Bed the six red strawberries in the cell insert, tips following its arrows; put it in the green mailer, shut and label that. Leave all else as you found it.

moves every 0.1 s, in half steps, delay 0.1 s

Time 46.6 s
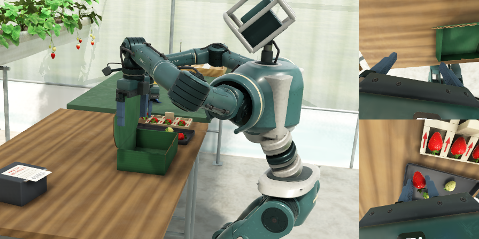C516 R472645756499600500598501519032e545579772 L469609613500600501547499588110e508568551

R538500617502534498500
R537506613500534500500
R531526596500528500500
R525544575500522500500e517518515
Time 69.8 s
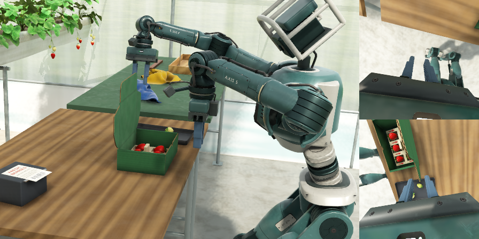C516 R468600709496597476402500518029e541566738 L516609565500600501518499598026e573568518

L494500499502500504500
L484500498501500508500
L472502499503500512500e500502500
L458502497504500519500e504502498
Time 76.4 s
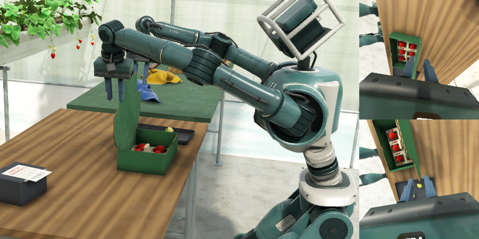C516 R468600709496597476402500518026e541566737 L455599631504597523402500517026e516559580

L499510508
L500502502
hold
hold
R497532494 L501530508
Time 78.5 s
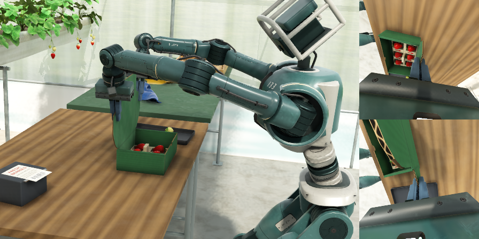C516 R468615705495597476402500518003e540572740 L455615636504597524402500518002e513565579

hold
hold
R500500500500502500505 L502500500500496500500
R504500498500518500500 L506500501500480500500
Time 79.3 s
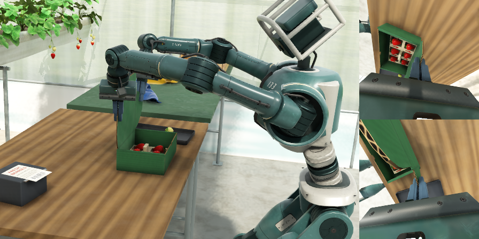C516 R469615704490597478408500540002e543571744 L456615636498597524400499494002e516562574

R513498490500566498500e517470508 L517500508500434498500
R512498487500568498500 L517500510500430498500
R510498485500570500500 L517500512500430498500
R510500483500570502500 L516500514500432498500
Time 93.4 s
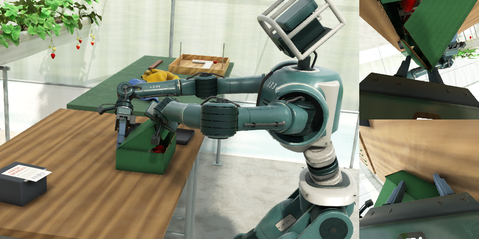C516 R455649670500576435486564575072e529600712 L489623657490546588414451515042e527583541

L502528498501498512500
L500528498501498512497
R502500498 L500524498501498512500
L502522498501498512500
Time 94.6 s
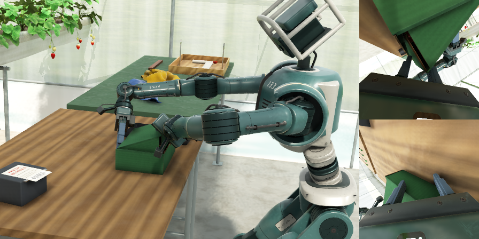C516 R455649670500576435486565575072e529600711 L493632656482541590424437514039e528586539

L506500499493500459506e493488509
L510504499493500459500
L510508499493500461500
L510514499493500461500
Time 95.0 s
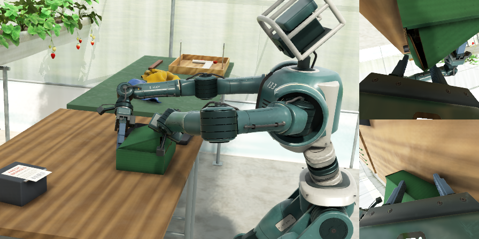C516 R455649670500576434485565575072e529601711 L494632655495549587409462516054e526585541

L508518499492500463500
L506524499495502471500
L504528500496500479500
L502528500497500490500
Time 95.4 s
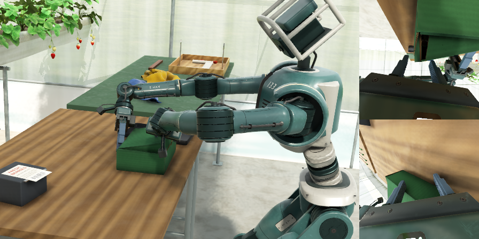C516 R455649670501576434485565575072e529601711 L495635655508552585402486517054e524586543

L502528500
L500518500
hold
hold
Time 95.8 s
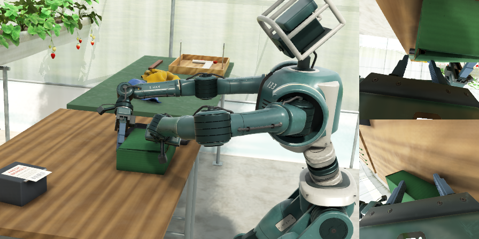C516 R455649670500576434485565575072e529601711 L496640655510553584402491517054e523589544

hold
L500506500
L500510500
L500510500
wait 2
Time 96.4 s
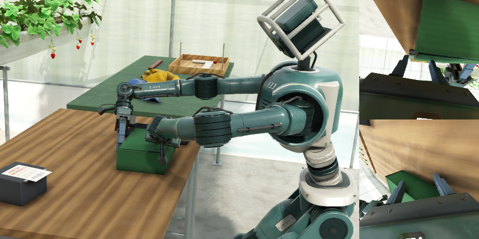C516 R455649670500576434485565575072e529601711 L496641655510553584402491517054e523589544

R495478509 L502470484502496496493
R493454521 L496440465507492491500
R502438534502500500500 L469434442517478478500
R510438548504500500500 L441454424529464463493
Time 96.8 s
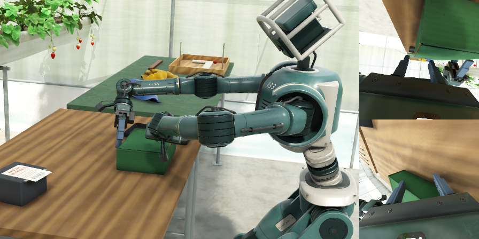C516 R454645672500576434485565575072e529598710 L495635652509550586401493514047e526588541

R525448559506500499500 L422472416536456456500e550534452
R543460564508500499500 L414480411536452454493
R554468571508500499500 L408482408538450454500
R559472576508498501500 L405484406540448452493
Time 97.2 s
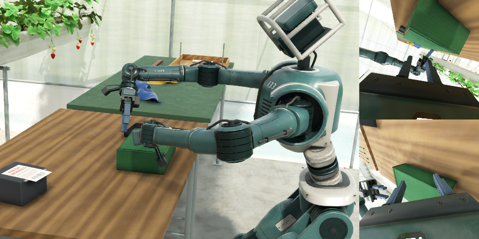C516 R461633686500579439485560578072e536590737 L478627633490527596406528482033e539596529

R560472574508498499500 L403484402540448450500
R559472576508498499500e551468575 L401486399540448448500
R559470576510498499500e554470567 L402486397542448449500
R561470576510498499500e559478564 L402488395542446451500
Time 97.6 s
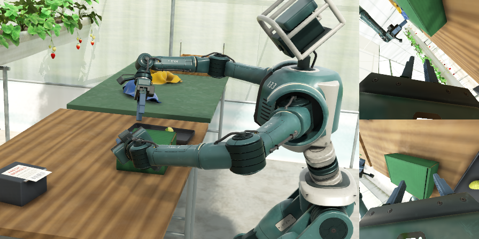C516 R472628700500582443485556581072e544586750 L460624615464510593429562466026e543599526

R561470576510498499500e558482557 L402490395540446450500
R559470578510498499500e560484552 L404492394540448450500
R557470575508498499500e559486545 L406492396540448450500
R558472573508498499500e559488541 L406494394540446448500
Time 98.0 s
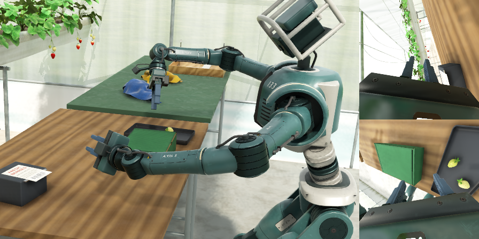C516 R485621716500586450484550585072e557581763 L439622593433504574471591469026e544599526

R549476562508500499500e550490532 L418494408536454456500
R536482549506500499500e534490520 L438498430528464465500
R522490531 L459500455519476476500
R511496511502498500500 L482498482
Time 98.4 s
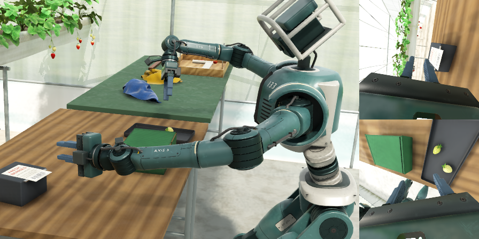C516 R496616729500589455484545588072e567579770 L422621573414513550510599491026e540595528

L495500495
hold
hold
hold
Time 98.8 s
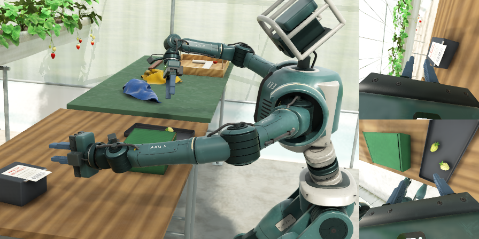C516 R497616731500589455483544588072e569579771 L420621571413515547515599495026e539594529

L497540506
L489580511
L474600517
L459590523
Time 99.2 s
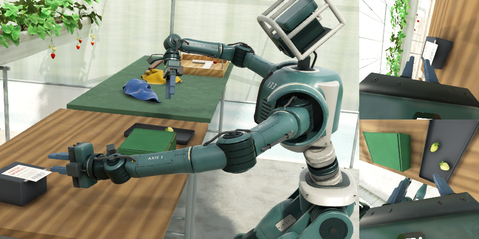C516 R497616731501589455483544588072e569579770 L418631572413516547515599495026e537599530

R500500502 L454562527500502500500
L459530523e456512549
L476506513e475498527
L491500505
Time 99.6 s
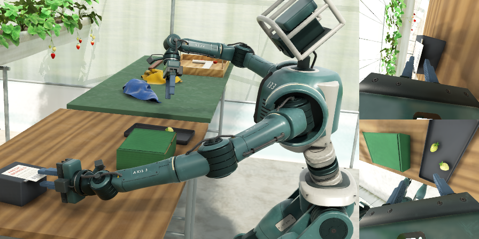C516 R497616731501589455483544588072e569579770 L409642578414515548514599494026e528607541

hold
L500500500500500500496
hold
hold
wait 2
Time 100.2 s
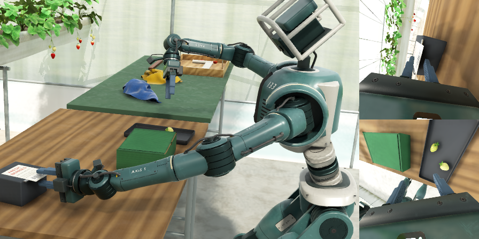C516 R497616731501589455483544588072e569579770 L409642578414515548514599494026e527607542

L500500500500500500496
L500500500500500500496
L500500500500500500496
L500500500500500500496
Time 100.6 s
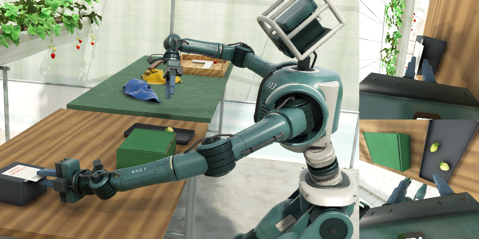C516 R497616731501589455483544588072e569579770 L409642578414515548514599494018e527607542

L500500500500500500496
L500500500500500500496
L500500500500500500497
hold
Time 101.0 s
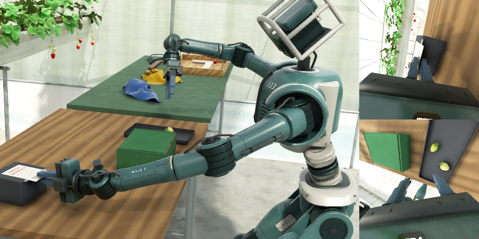C516 R497616731501589455483544588072e569579770 L409642578414515548514599494009e527607542

L500500500500500500497
hold
hold
hold
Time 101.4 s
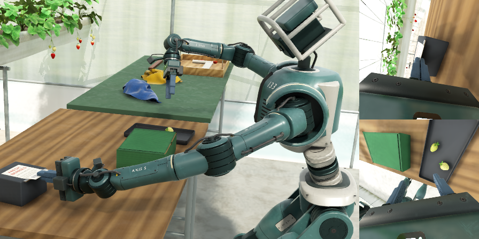C516 R497616731500589455483544588072e569579770 L409641578413514548513599494000e527607542

hold
hold
hold
L506486499
L515462496
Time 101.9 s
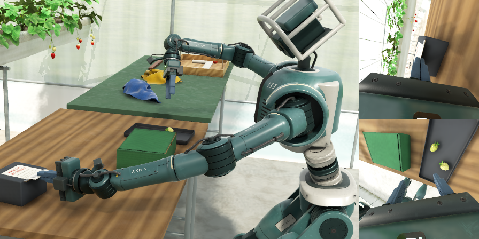C516 R497616731500589455483544588072e569579770 L409641578413514548513599494000e527607542

L531432490
L545422491500502498500
L562432520498514498500
L578448556498530500500
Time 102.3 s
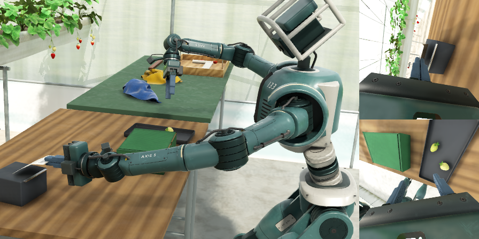C516 R497616731501589455483544588072e569579770 L416627576414516549515599494000e533599534

R500500500 L582472590498542500500
L577492612496550498500
L572502622496552498500e482470516
L574502622496554498500
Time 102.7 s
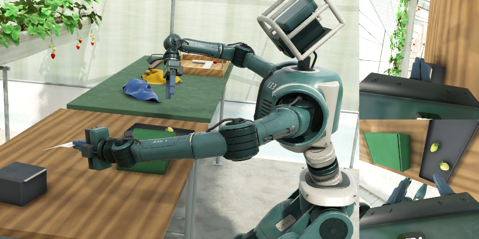C516 R497616731501589455483544588072e569579770 L433622596433518572513598487000e538591529

L574500618496552498500
L575500616496552498500
L575500616496552500500
L575500614496552500500
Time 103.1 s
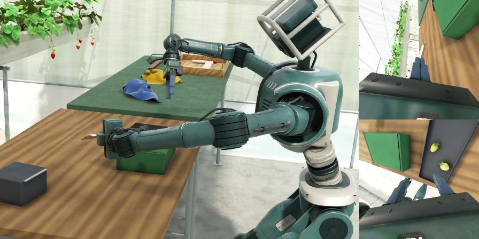C516 R497616731501589455483544588072e569579770 L449622620465521591509598481000e532587535

L575500612496552498500e453486555
L575502610496550498500e452482563
L577500610496550498500
L574500604496550498500
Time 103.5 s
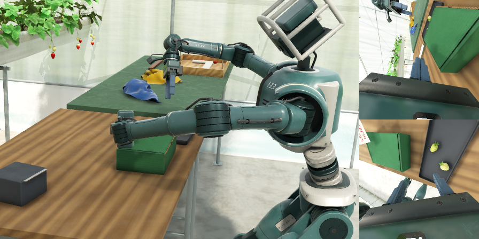C516 R497616731501589455483544588072e569579770 L466622644501524597502597476000e523584546

L562500586498542498500
L545500562498530500500
L524500533498516500500
hold
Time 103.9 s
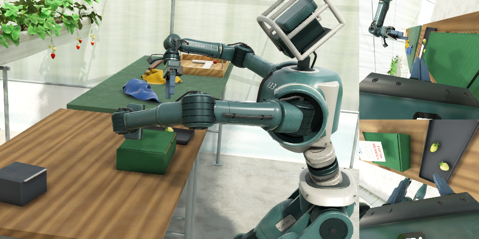C516 R497616731501589455483544588072e569579770 L478622660528526593496597474000e515583560

hold
hold
hold
L495530489
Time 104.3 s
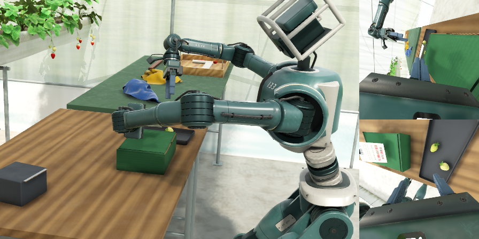C516 R497616731501589455483544588072e569579770 L478622661528526592496596474000e514583561

L490556481498500502500
L492560479484500502500e497498508
L497544488465500504500
L502528498447500508500e496434532
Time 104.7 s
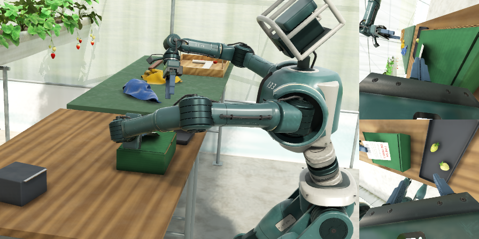C516 R497616731501589455483544588072e569579770 L476632657528534590495594467000e514586562

L502522502437500508500e499430540
L502512504436500510500e500432550
L501506506442500509500e499442556
L501502506459500505500
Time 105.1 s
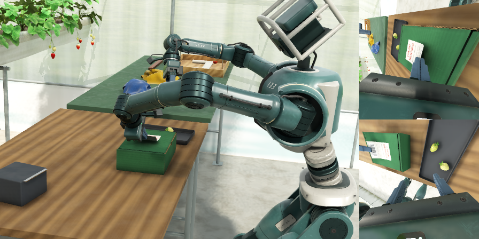C516 R497616731501589455483544588072e569579770 L477636657524570567489570430000e514572570

L500500504473500503516e500478532
hold
L502500502496500502500
hold
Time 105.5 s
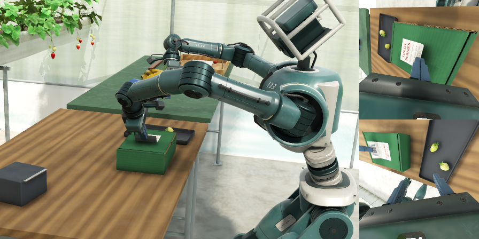C516 R497616731501589455483544588072e569579770 L477636658522581554488557419000e514566577

hold
hold
hold
hold
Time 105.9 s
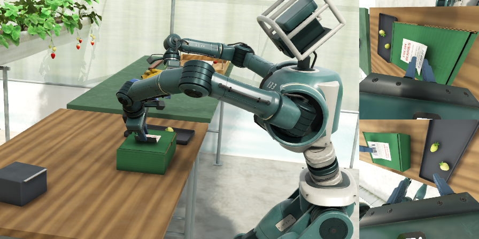C516 R497616731501589455483544588072e569579770 L477636658522581554487557419016e514566577

hold
hold
L500486498e501500494
L500472498e501502488
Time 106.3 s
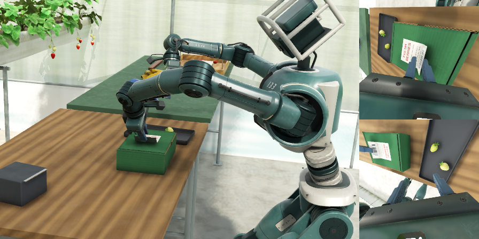C516 R497616731501589455483544588072e569579770 L477636658522581554487557419016e514566577

L500460500
L500456500
L500456500
L500460500
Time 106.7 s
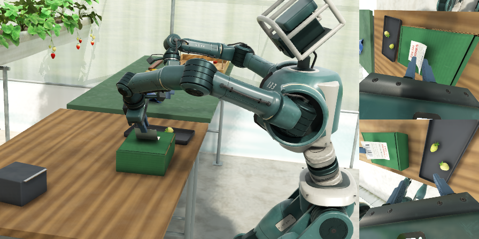C516 R497616731501589455483544588072e569579770 L477628658522581554487557419016e515564575

L500474500
hold
hold
hold
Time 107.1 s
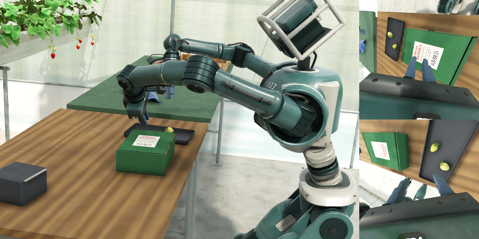C516 R497616731501589455483544588072e569579770 L477623658522581554487557419016e516562575

hold
hold
hold
hold
L503512525497502506500
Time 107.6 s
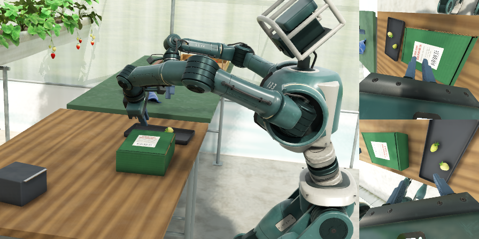C516 R497616731501589455483544588072e569579770 L477623658522581554487557419016e516562575

L508528549495504509500
L515542572492504515500
L515548576492504517500
L513550560494504513500
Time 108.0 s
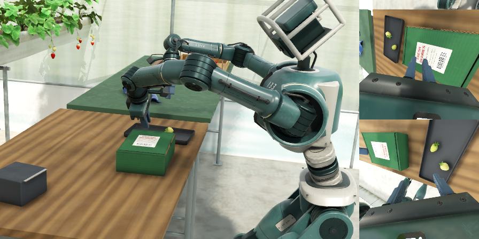C516 R497616731501589455483544588072e569579770 L478628667518584551482553417016e514562582

L506550537497502508500
L500540514
L500528504
L500518500
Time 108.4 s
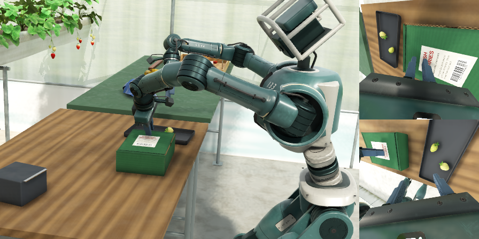C516 R497616731501589455483544588072e569579770 L480638676513587548477550416016e513565591

L500514500
hold
hold
L500496500
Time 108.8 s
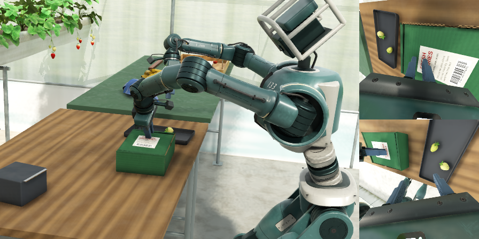C516 R497616731500589455483544588072e569579770 L480640676513587548477550416016e512566591

L501486494
L496484465e507484473
L494492437e508486451
L492510449
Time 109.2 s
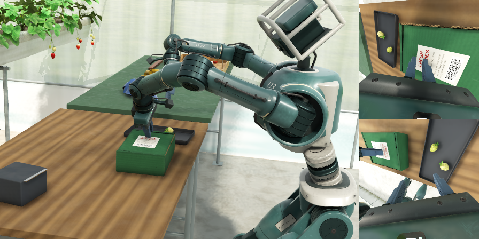C516 R497616731501589455483544588072e569579770 L479638671513587548477550416016e513564588

L496522479
L500518498
hold
L502496502
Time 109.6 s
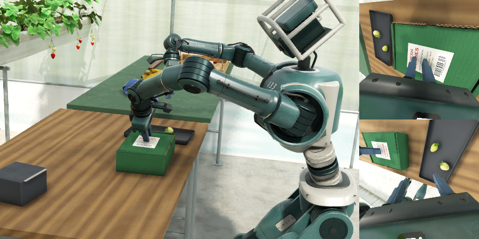C516 R497616731500589455483544588072e569579770 L479640666513587548477550417016e513564583

L500486496
L496484465
L492494437e507508440
L492510447e502518450
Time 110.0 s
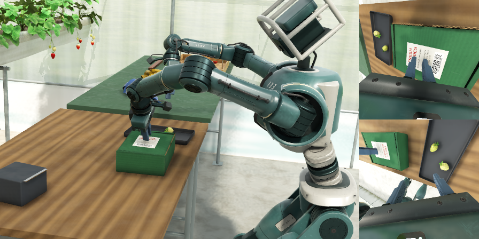C516 R497616731501589455483544588072e569579770 L478638662513587548477550416016e514563581

L498522480
L500518500
hold
hold
